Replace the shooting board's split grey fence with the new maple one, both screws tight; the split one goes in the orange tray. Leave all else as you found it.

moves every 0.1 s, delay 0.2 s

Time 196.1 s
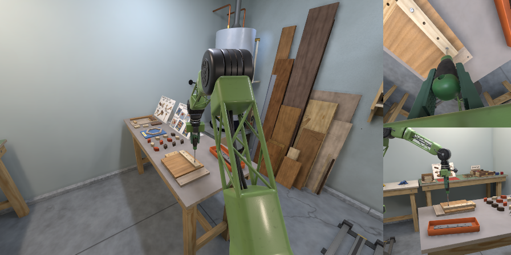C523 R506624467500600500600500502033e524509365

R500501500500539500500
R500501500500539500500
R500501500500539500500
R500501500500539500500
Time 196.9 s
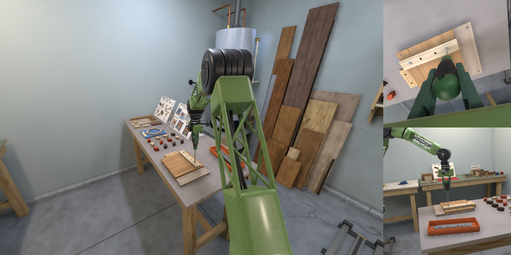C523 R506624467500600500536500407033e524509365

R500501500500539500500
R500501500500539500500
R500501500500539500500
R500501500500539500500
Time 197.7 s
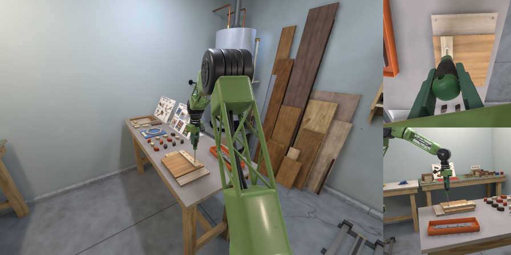C523 R506624467500600500425500434033e524509365

R500501500500512500500
hold
R500501500500500500500
hold
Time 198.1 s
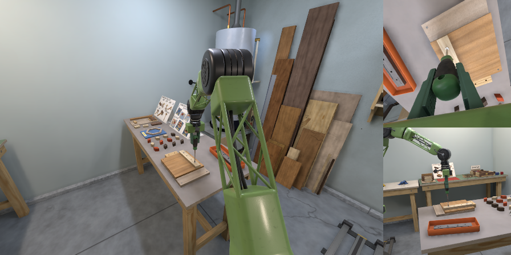C523 R506624467500600500407500463033e524509365

hold
R500499500500498500500
R500495500500497500500
R500494500500487500500
R500496500500472500500
R500499501500463500500
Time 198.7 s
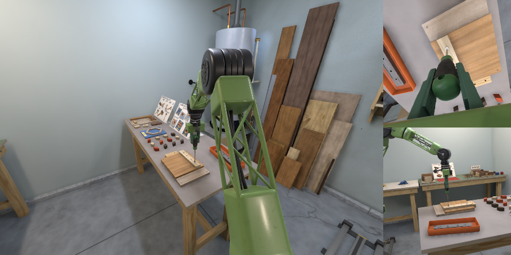C523 R506623467500600500408500461033e524509365

R500500500500461500500
R500500500500461500500
R500500500500461500500
R500500500500461500500
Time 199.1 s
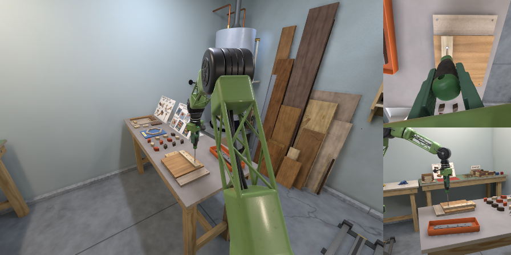C523 R506622467500600500439500421033e524509364

R500500500500461500500
R500500500500461500500
R500499500500462500500
R500499500500462500500
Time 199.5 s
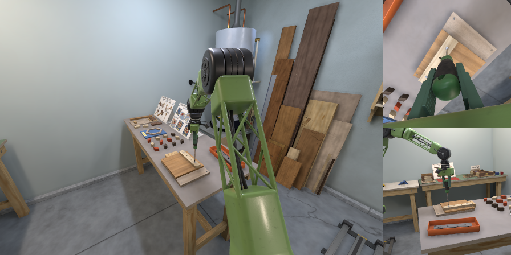C523 R506622467500600500495500400033e524509364

R500500500500461500500
R500500500500461500500
R500500500500461500500
R500500500500461500500
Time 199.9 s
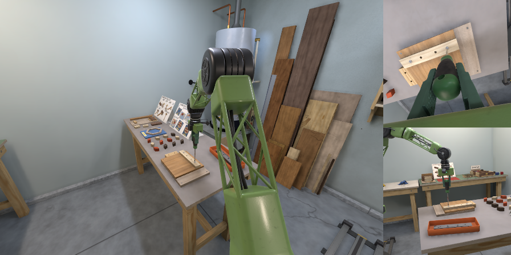C523 R506622467500600500552500415033e524509364

R500500500500461500500
R500499500500461500500
R500499500500461500500
R500500500500461500500
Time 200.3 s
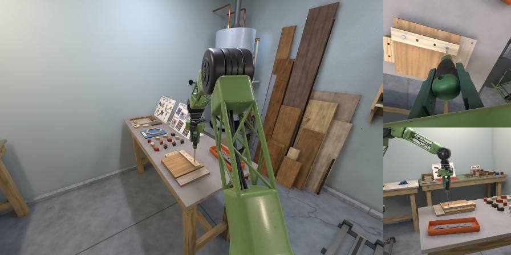C523 R506622467500600500591500460033e524509365

R500500500500461500500
R500500500500462500500
R500500500500462500500
R500500500500461500500
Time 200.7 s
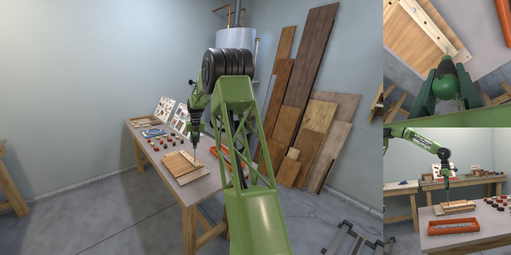C523 R506622467500600500598500519033e524509365

R500499500500461500500
R500500500500461500500
R500500500500461500500
R500500500500461500500
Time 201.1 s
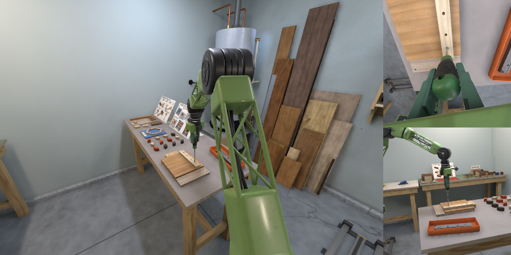C523 R506622467500600500570500571033e524509365

R500499500500461500500
R500500500501461500500
R500500500501461500500
R500499500500461500500
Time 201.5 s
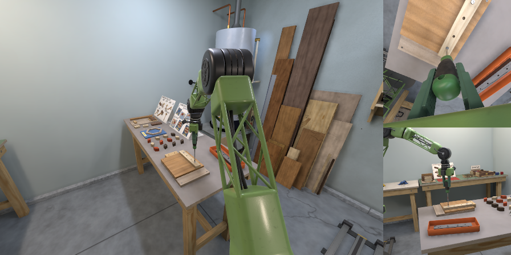C523 R506622467500600500517500599033e524509365

R500501500500469500500
R500505500500485500500
R500506500500504500500
R500504500500523500500
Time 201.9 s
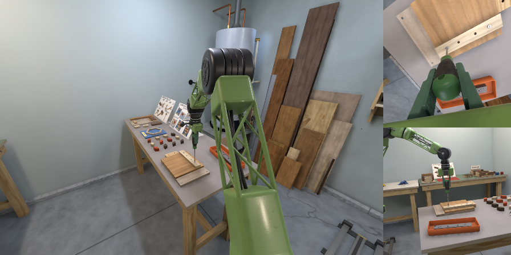C523 R506623467500600500462500593033e524509365

R500502500500535500500
R500502500500539500500
R500501500500540500500
R500501500500540500500
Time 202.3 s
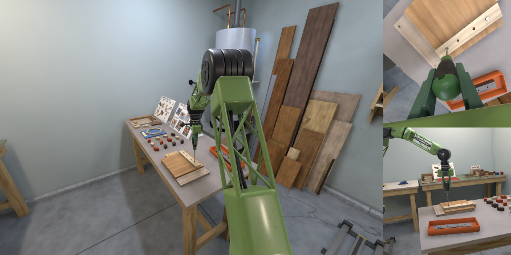C523 R506624467500600500489500599033e524509365

R500501500500539500500
R500501500500539500500
R500502500500540500500
R500502500500539500500
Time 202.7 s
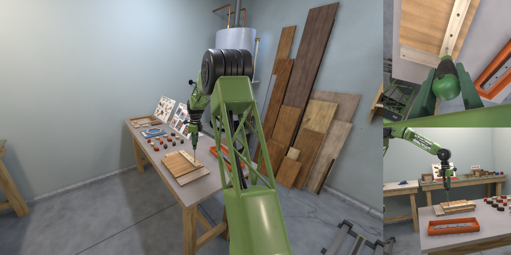C523 R506624467500600500548500588033e524509365

R500502500500539500500
R500502500500539500500
R500501500500539500500
R500501500500539500500
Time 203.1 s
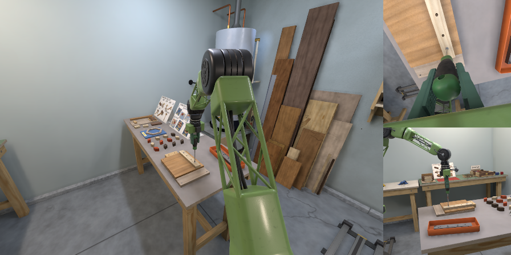C523 R506624467500600500590500544033e524509365

R500501500500539500500
R500502500500539500500
R500501500500539500500
R500501500500539500500
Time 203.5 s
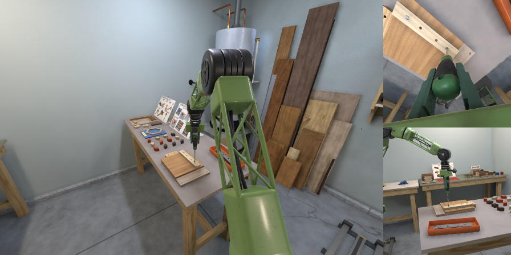C523 R506624467500600500599500485033e524509365

R500501500500539500500
R500501500500540500500
R500501500500540500500
R500501500500539500500
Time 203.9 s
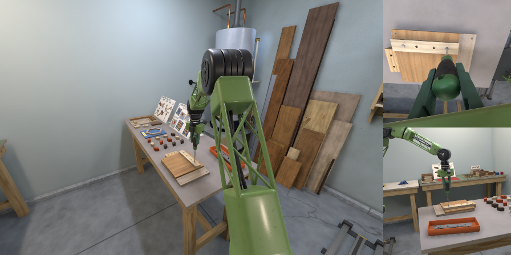C523 R506624467500600500573500431033e524509365

R500502500500539500500
R500502500500539500500
R500501500500539500500
R500501500500539500500
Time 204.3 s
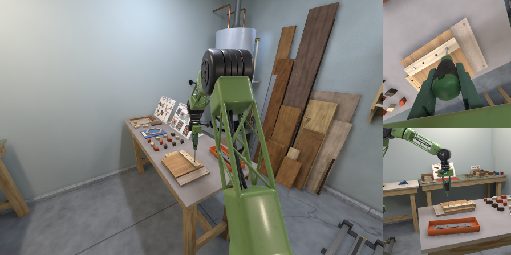C523 R506624467500600500519500402033e524509365

R500501500500539500500
R500501500500539500500
R500501500500539500500
R500502500500539500500
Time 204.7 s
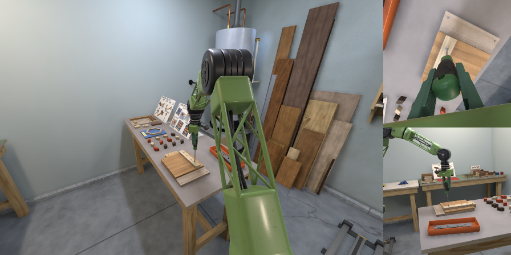C523 R506624467500600500460500408033e524509365

R500502500500539500500
R500502500500534500500
R500502500500519500500
hold
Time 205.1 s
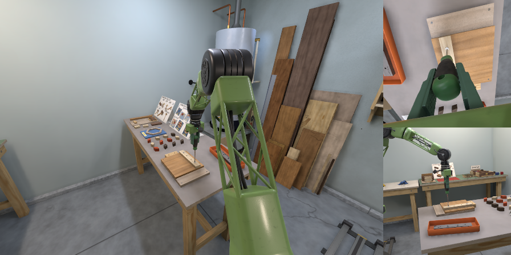C523 R506624467500600500415500447033e524509365

hold
R500498501500498500500
R500494500500494500500
R500494500500481500500
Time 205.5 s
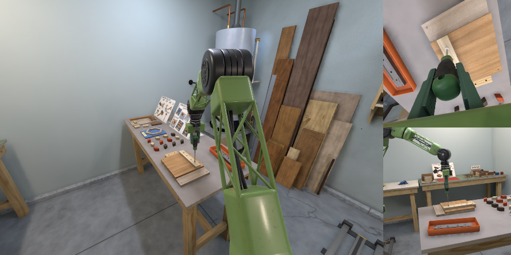C523 R506624467500600500407500463033e524509365

R500497500500467500500
R500500501500462500500
R500500500500461500500
R500499500500461500500
